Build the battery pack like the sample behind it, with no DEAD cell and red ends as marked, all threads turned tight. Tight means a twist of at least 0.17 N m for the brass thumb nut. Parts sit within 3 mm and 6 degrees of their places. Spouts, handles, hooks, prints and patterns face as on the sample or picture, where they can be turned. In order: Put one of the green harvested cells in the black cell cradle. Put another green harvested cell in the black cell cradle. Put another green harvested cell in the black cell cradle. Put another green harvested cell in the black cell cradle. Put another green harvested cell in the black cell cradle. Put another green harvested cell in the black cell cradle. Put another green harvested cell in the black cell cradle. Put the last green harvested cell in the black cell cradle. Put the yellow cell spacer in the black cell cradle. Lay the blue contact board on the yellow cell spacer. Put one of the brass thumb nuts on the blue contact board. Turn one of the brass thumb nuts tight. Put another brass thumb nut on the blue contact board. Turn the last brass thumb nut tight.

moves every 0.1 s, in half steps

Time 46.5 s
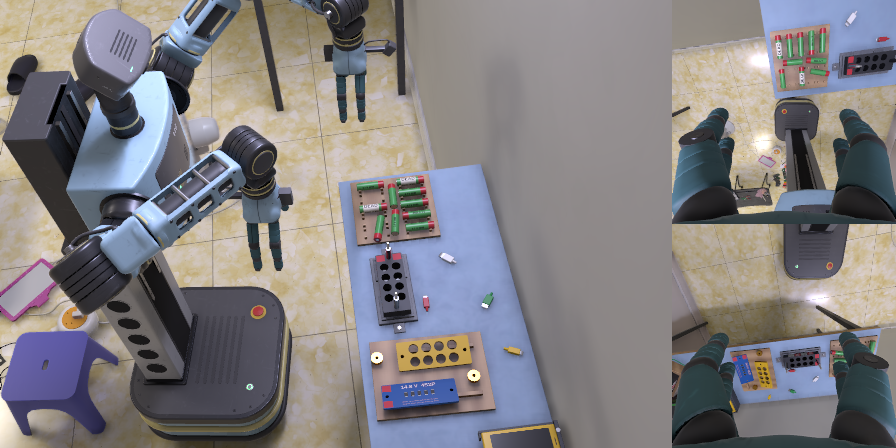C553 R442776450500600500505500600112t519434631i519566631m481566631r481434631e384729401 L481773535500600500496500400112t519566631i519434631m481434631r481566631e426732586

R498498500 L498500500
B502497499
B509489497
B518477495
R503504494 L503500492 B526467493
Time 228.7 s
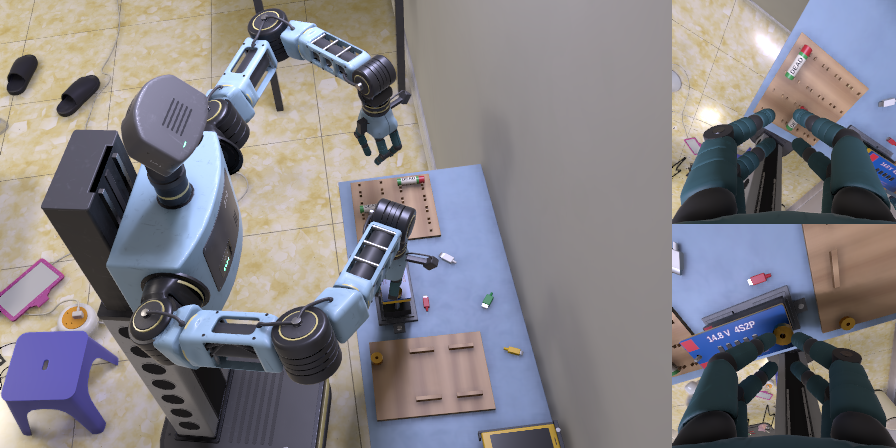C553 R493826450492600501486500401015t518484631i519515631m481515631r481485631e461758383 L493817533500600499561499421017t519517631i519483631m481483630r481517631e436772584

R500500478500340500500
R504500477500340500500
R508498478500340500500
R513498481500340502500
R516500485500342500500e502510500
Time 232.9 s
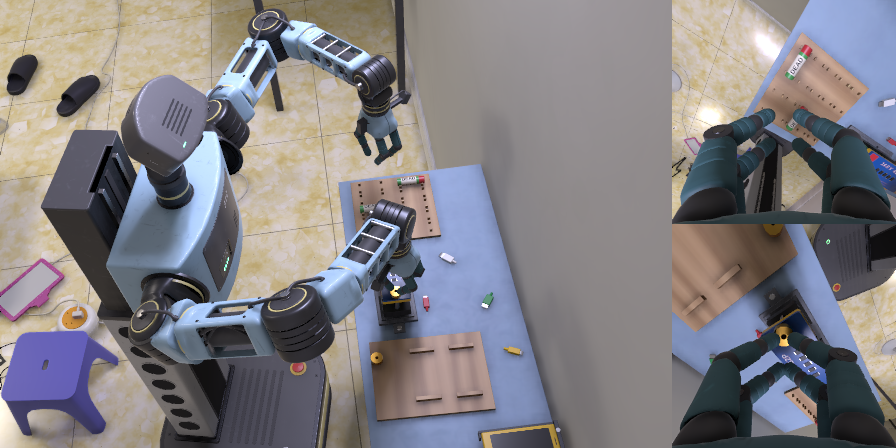C553 R500827453504600506418500557007t518489631i519511631m481506629r481495629e459748388 L493816533500600499561499421017t519517631i519483631m481483630r481517631e437772584

R511504480500664498500e485460529
R506504477500664498500e483460531
R502504477500656498500
R499504482500616500500
hold
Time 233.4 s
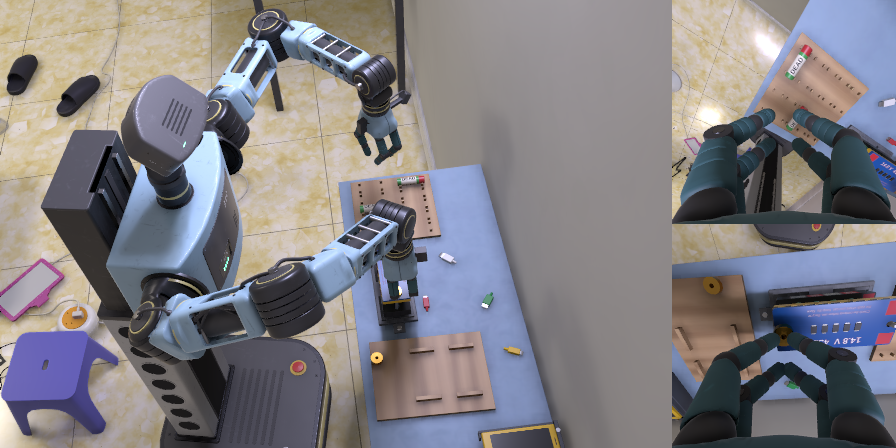C553 R502827449507600499506500600007t518488631i519511631m481506629r481495629e456741393 L493816533500600499561499421017t519517631i519483631m481483630r481517631e437772584

hold
hold
hold
R498504498500502498500
hold
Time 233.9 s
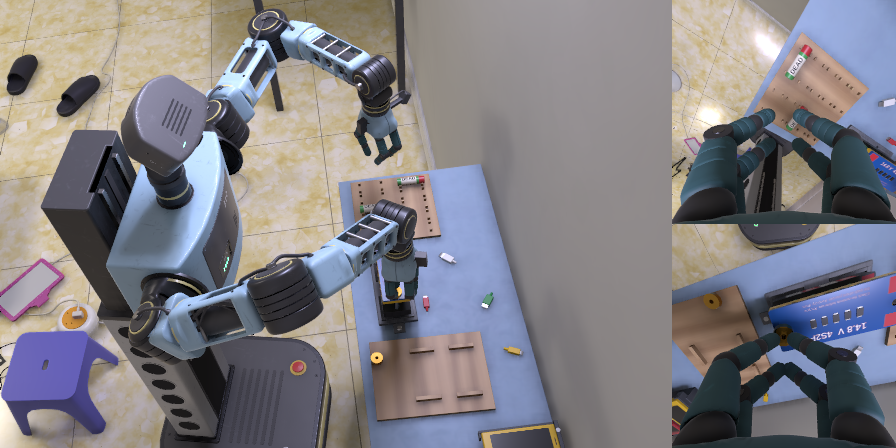C553 R502827449507600498519500598007t518488631i519511631m481506629r481495629e455740394 L493816533500600499561499421017t519517631i519483631m481483630r481517631e437772584

hold
hold
R498502498500498500500m500487493r500513493
R498500498500494500500t500509496i500486494m500492496r500508496
R498498500500480500500t500502499i500496498m500501500r500498500
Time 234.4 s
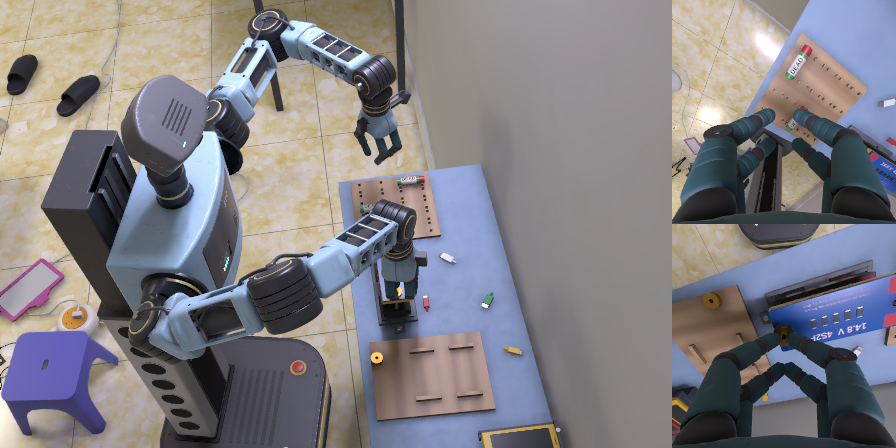C553 R502827449507600499518500598007t519488631i519511631m481506629r481495629e455740394 L493817533500600499561499421017t519517631i519483631m481483630r481517631e437772584

R497496505500460500500t500498500i500503500m500508502r500491502
R496496511500422500500t500497501m500508502r500491502
R495494515500386500500t500496500i500504500
R493496518502360500500t500498501
R489498516502348500500t500499500i500501500
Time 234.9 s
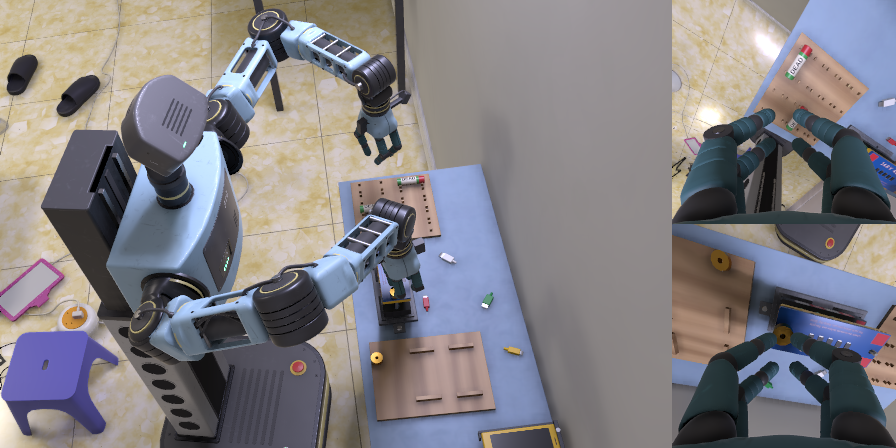C553 R501826452506600503457500590014t519485631i519515631m481514631r481486631e457744391 L493816533500600499561499421017t519517631i519483631m481483630r481517631e436772584

R484498515502344500500
R482498511502342500500
R479498508502342500500
R476500504502340500500
R476500500502340498500e510532488
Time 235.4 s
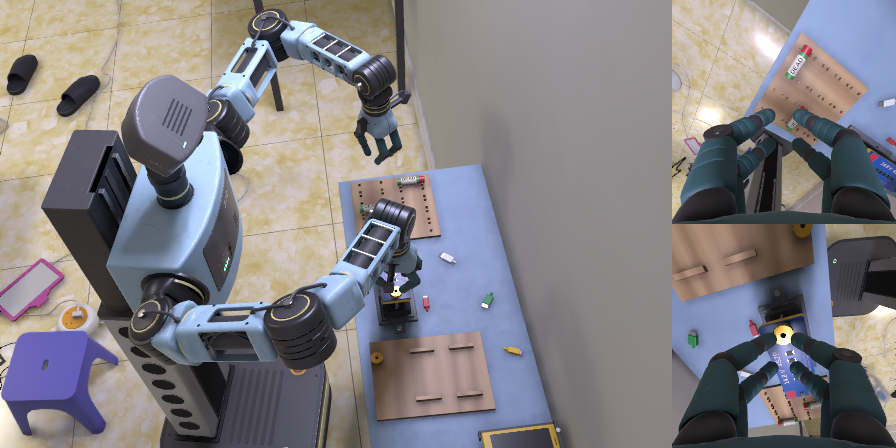C553 R498826454500600508400499507014t519485631i519515631m481514631r481486631e460752386 L493816533500600499561499421017t519517631i519483631m481483630r481517631e436772584

R475500494502340500500e508528490
R476500490502340500500
R479500486500342500500
R483500483500342500500
R486500480500342500500
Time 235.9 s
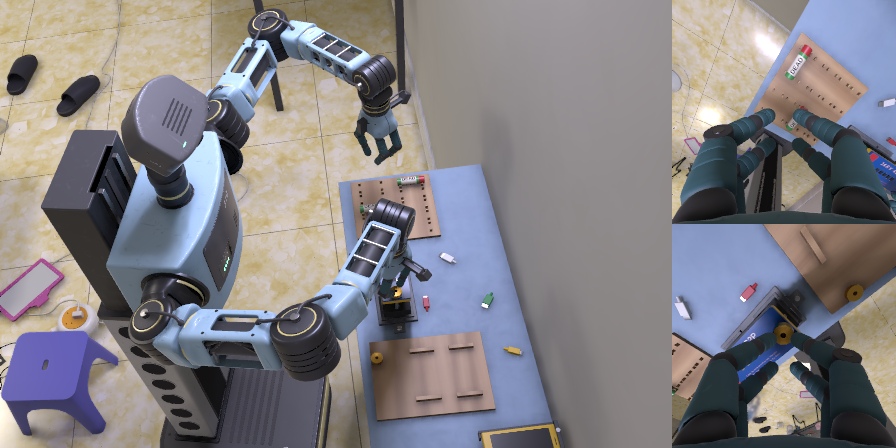C553 R494826452493600504445499416014t519485631i519515631m481514631r481486631e461757384 L493816533500600499561499421017t519517631i519483631m481483630r481517631e436772584

R492498477502340500500
R494500477502340500500e504516497
R500500476500340500500
R504500477500340500500
R508498478500340500500
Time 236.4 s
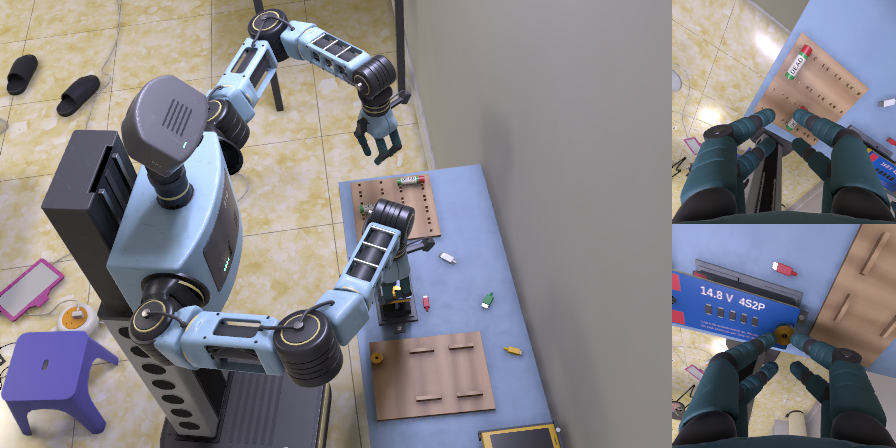C553 R494826448493600496547500412014t519485631i519515631m481514631r481486631e462760383 L493816533500600499561499421017t519517631i519483631m481483630r481517631e436772584

R513498481500340502500
R516498485500340500500
R518500489500342500500e502510500
R519500492500342500500e502506502
R520500496500348500500
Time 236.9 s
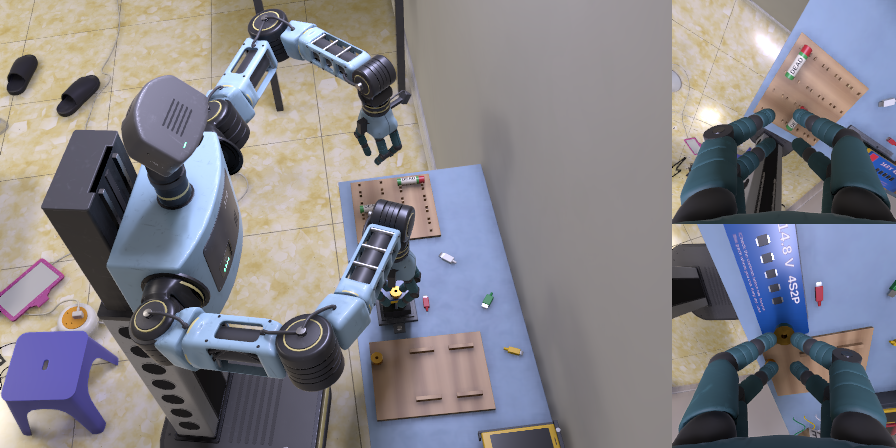C553 R497826445499600492600500498014t519485631i519515631m481514631r481486631e462763382 L493816533500600499561499421017t519517631i519483631m481483630r481517631e436772584

R514502499500388500500
R508504501500434500500
R502504500
hold
hold
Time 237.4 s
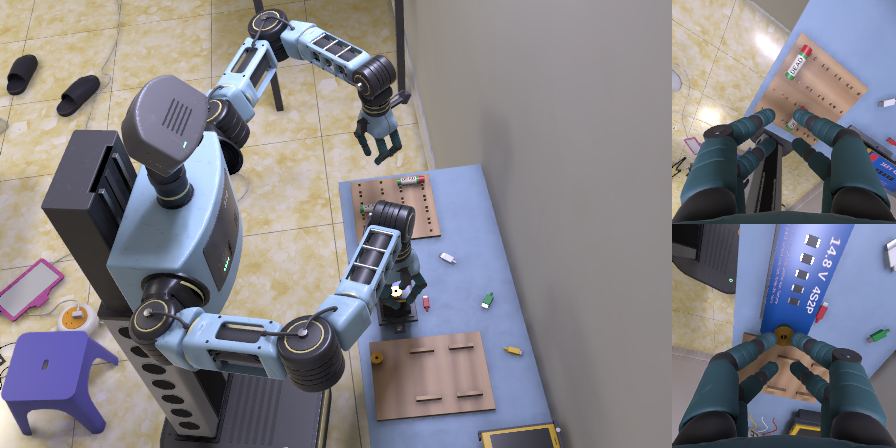C553 R499827445502600492593501536014t519485631i519515631m481514631r481486631e463764382 L493816533500600499561499421017t519517631i519483631m481483630r481517631e436772584

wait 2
R498500498500496500500t500505500i500496501m500495500r500505500
R498500498500494500500
Ri500496500
R498502498500500500500t500505498i500493497m500494497r500506497
R495504497500516500500t500510496i500484493m500486494r500514494
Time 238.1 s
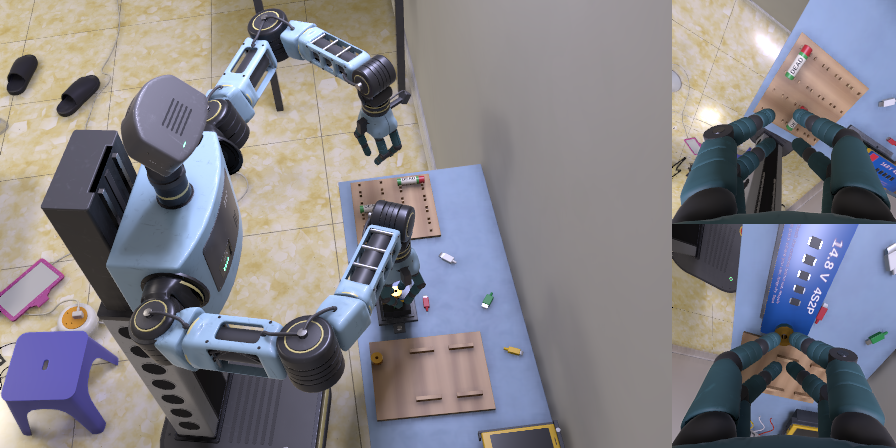C553 R499827446502600492592501538007t519489631i519512631m481509631r481491631e463764382 L493816533500600499561499421017t519517631i519483631m481483630r481517631e436772584

R493504497500538500500t500512494i500481491m500483491r500517491
R487504496500578500500t500511495i500483492m500487494r500513494
R481504497500614500500i500484493m500489495r500511495
R478504500500640500500r500510495
R476504504498654500500m500490495e499490504
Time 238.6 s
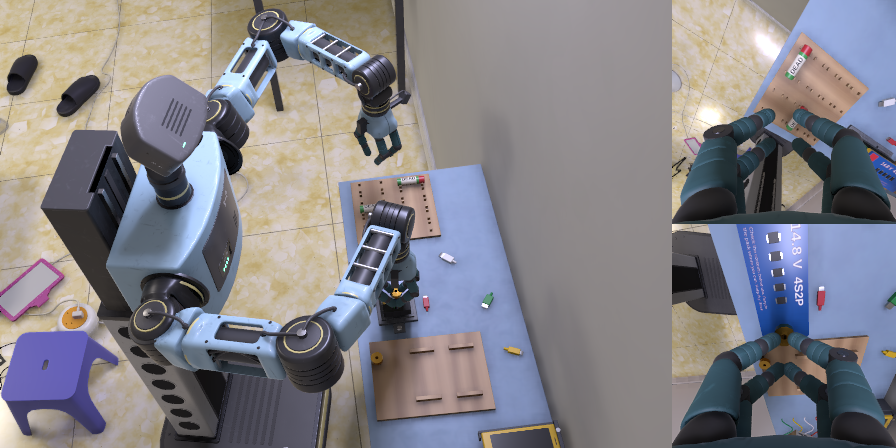C553 R497827445499600492599500488007t518489631i519512631m481506629r481494629e462764382 L493816533500600499561499421017t519517631i519483631m481483630r481517631e437772584

R477504508498660500500t500510496i500485494e499488506
R480504512498662500500e499486506
R482504515498662500500
R487504519500662500500
R491504520500662500500
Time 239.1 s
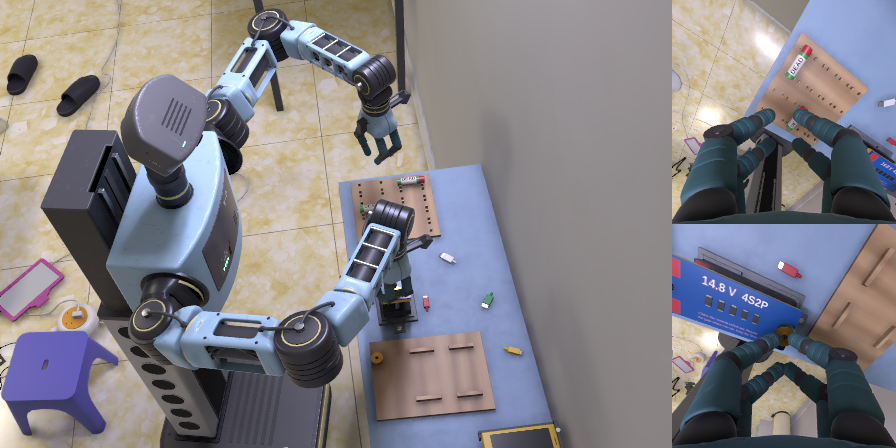C553 R493827448493600497538500408007t518489631i519512631m481506629r481494629e462761383 L493816533500600499561499421017t519517631i519483631m481483630r481517631e437772584

R496504521500662502500t500509496m500491496r500509496
R500504520500662502500i500486494e497484507
R506504519500664502500e495478507
R509504517500664502500
R513504514500662500500
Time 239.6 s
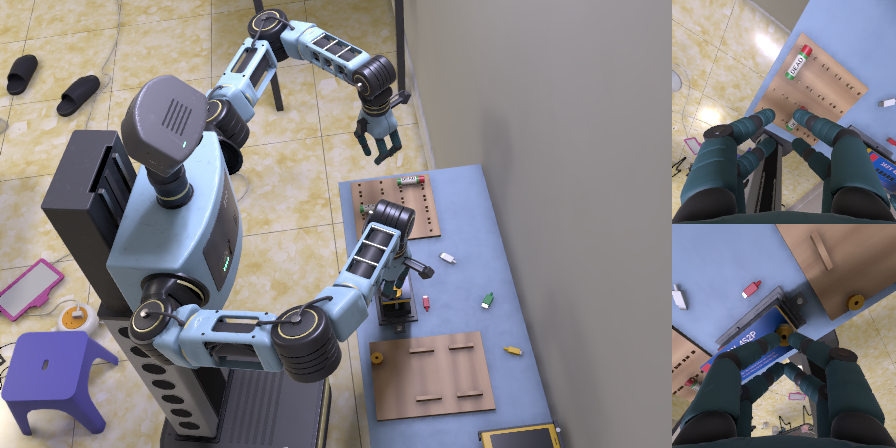C553 R494827452493600504446500416007t518489631i519512631m481506629r481494629e461758384 L493817533500600499561499421017t519517631i519483631m481483630r481517631e437772584

R516504509500662500500
R518504507500662500500t500510496i500484493m500489495r500511495
R518504501500662500500
R520504496502662500500t500511496e491466518
R519504492502662500500
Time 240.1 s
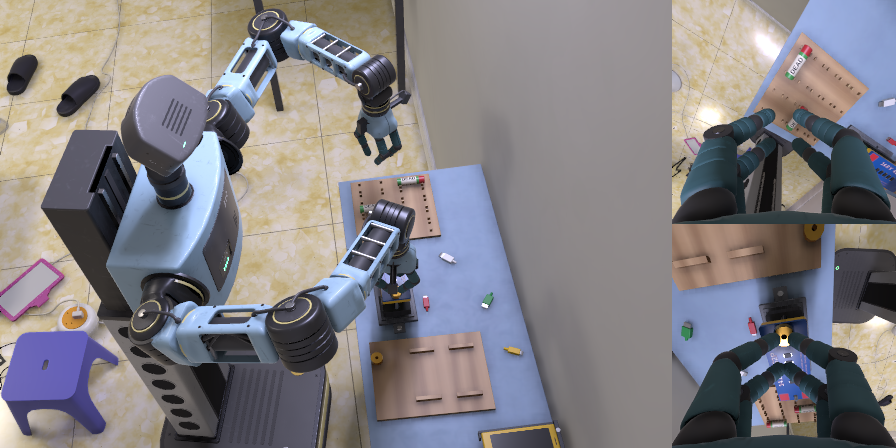C553 R498827454501600507402500518007t518489631i519512631m481506629r481494629e460752386 L493816533500600499561499421017t519517631i519483631m481483630r481517631e437772584

R516504487502664500500
R513504483500664500500
R511504480500664500500t500510496i500485494m500490495r500510495
R506504479500662500500
R502504477500654500500i500486494m500491496r500509496
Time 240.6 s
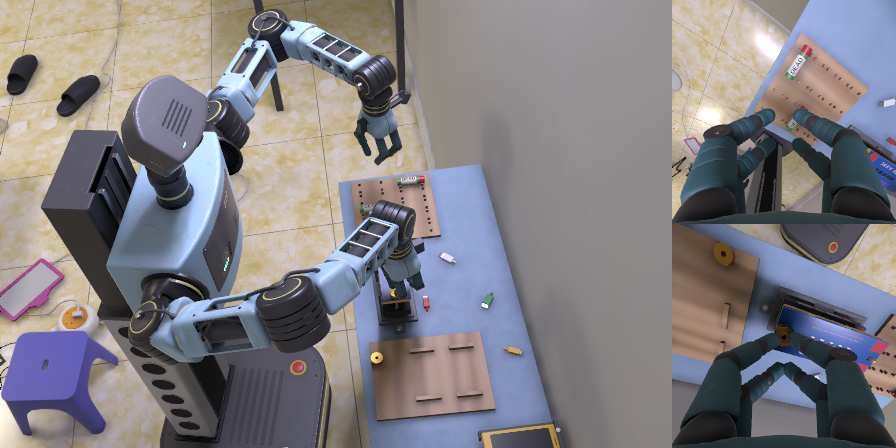C553 R502827451507600502469500595007t518489631i519512631m481506630r481494629e458745390 L493816533500600499561499421017t519517631i519483631m481483630r481517631e437772584

R499504482500614500500t500509496
R498504488500570500500
Ri500487495m500492496
hold
Rt500510496i500486494m500491495
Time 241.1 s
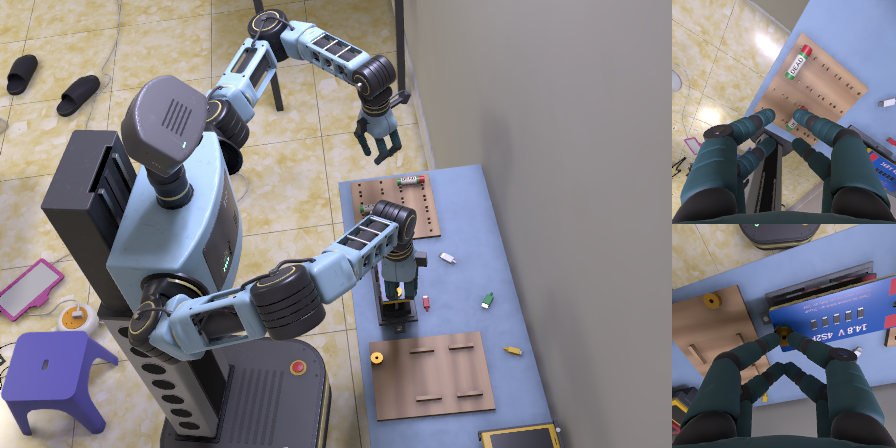C553 R502827449507600498518500598007t518489631i519511631m481506630r481494630e456742392 L493816533500600499561499421017t519517631i519483631m481483630r481517631e437772584

hold
R498504498500500498500
R498502498500498498500t500507497i500490496m500495497r500505497
R498500500500494498500t500501499i500497498m500503500r500498500
R498498502500480500500t500497500i500502500m500508501r500492501
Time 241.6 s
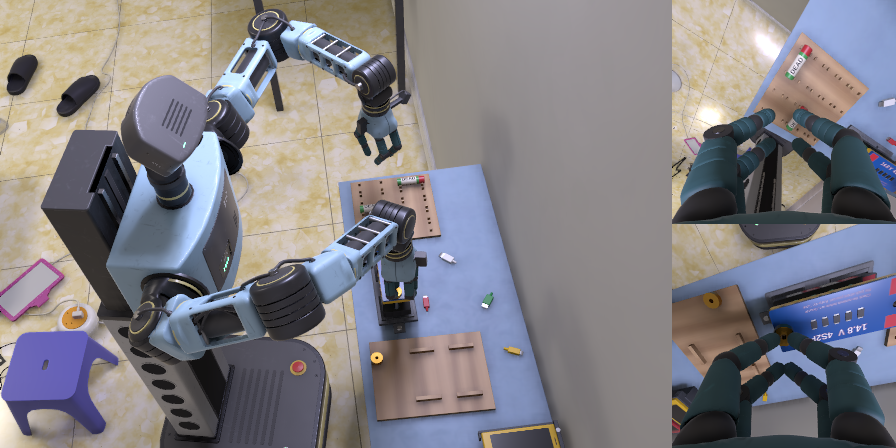C553 R502827449508600498517500599007t518488631i519511631m481507629r481493630e456742392 L493816533500600499561499421017t519517631i519483631m481483630r481517631e437772584

R499498504500460500500i500503500m500508502r500492502
R497496509500422500500t500496501i500504501
R494496513500386500500t500498501
R491496518502360500500t500499500i500501500
R487498519502348500500r500499500e513532479
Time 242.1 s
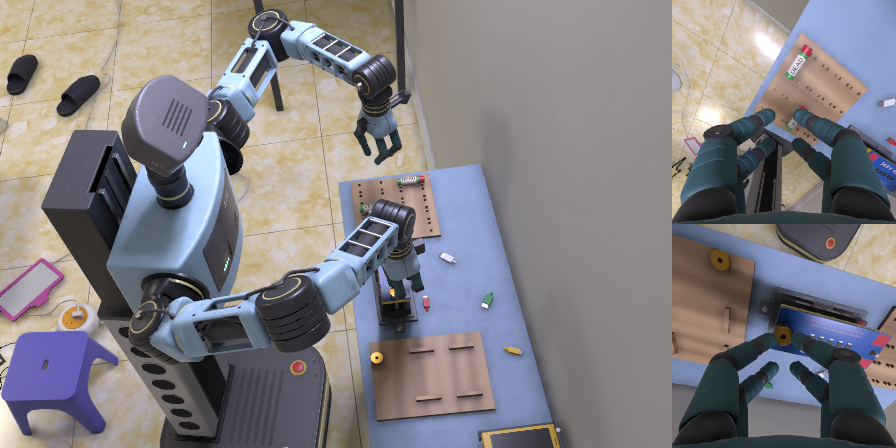C553 R501826452507600503457500590014t518485631i519515631m481514631r481486631e458745389 L493816533500600499561499421017t519517631i519483631m481483630r481517631e437772584

R484498515502344500500
R480498512502342500500
R477498508502342500500
R476500504500340500500
R476500500502340500500
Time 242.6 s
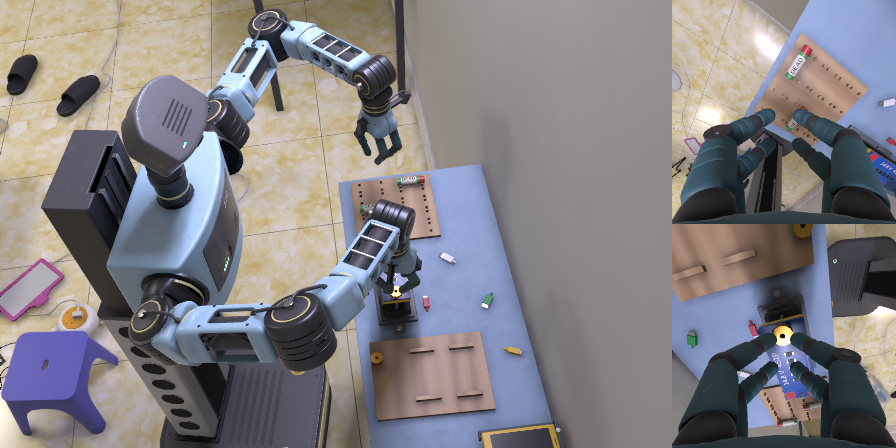C553 R498826454500600508400499507013t518485631i519514631m481514631r481486631e460752385 L493816533500600499561499421017t519517631i519483631m481483630r481517631e436772584

R477500496502340500500
R478498490502342500500
R479498486502342500500e507526493
R482500481500342500500e505520495
R486500480500340500500e504516497
